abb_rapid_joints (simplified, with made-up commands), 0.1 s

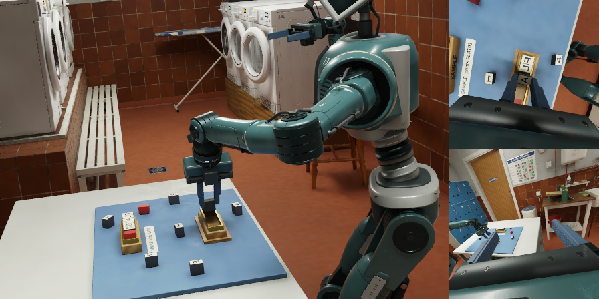R joints 7 45 69 133 -67 89 -6, 295 -355 407, 78 61 -9, 62 -79 0, 110. L joints 74 74 -82 118 -90 69 -24, 408 267 87, 13 -29 -95, -92 -40 0, 27. Torso joints 410. Base. Camera 21 1641 617, 23 -93 -27, -97 -22 -8
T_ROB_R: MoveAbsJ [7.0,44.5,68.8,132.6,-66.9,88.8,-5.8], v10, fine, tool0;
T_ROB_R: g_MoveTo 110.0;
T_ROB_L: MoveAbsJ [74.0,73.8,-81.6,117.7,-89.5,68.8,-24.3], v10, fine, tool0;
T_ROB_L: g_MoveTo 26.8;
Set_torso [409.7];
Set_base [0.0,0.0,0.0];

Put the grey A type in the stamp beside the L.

T_ROB_L: MoveAbsJ [73.6,73.7,-81.7,117.5,-89.8,68.5,-24.7], v20, fine, tool0;
T_ROB_L: g_MoveTo 0.9;
Set_base [-0.1,0.0,0.0];
